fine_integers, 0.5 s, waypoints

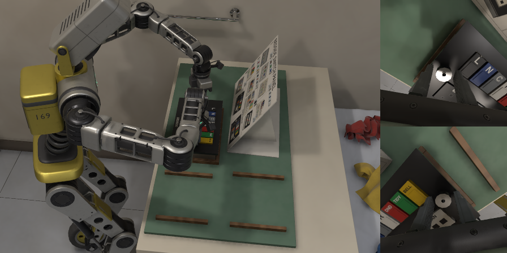R 420 -115 87, 0 0 -100, -76 -65 0, 38. L 505 118 87, 0 0 -100, 11 -99 0, 38. Base. Camera 99 -1337 1311, 18 72 -67, 97 -24 1
41957,-11518,8700,28498,-13170,-25,3758,50505,11836,8656,31356,1670,-30,3821,0,0,0

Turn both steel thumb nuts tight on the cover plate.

41990,-11517,8747,31019,4778,-15,3758,50523,11837,8689,25193,18728,4,3821,-2,-2,-1
